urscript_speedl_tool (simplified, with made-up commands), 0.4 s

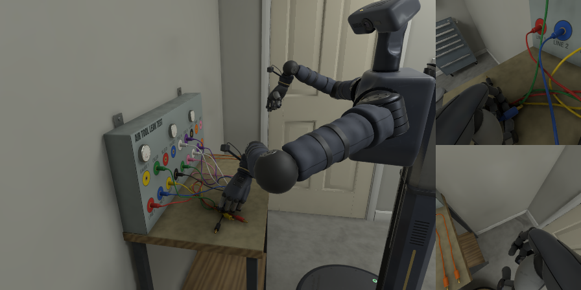R 261 319 1298, -14 85 -50, -40 42 82, 11, tips 17 28 106, 17 66 108, 6 43 74, -10 40 66, -22 39 60. L -3 514 754, -31 94 13, 39 0 92, 3, tips 18 -33 106, 21 -58 107, 6 -43 73, -10 -40 65, -21 -39 59. Base. Camera 1369, -2 35 94, 100 5 0

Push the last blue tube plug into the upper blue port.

right: speedl(in_tool([0.000, 0.000, 0.000, 0.00, 0.00, 0.00]), a=5)
right: rq_move(226)
right: set_thumb([0.000, 0.000, 0.000])
right: set_index([0.000, 0.000, 0.000])
right: set_middle([0.000, 0.000, 0.000])
right: set_ring([0.000, 0.000, 0.000])
right: set_little([0.000, 0.000, 0.000])
left: speedl(in_tool([0.008, 0.001, -0.020, -0.01, -0.01, -0.01]), a=5)
left: rq_move(255)
left: set_thumb([0.004, -0.032, -0.020])
left: set_index([0.005, 0.025, -0.017])
left: set_middle([0.000, -0.002, -0.006])
left: set_ring([0.000, 0.000, -0.006])
left: set_little([0.004, 0.001, -0.006])
set_base([0.000, 0.000, 0.000])
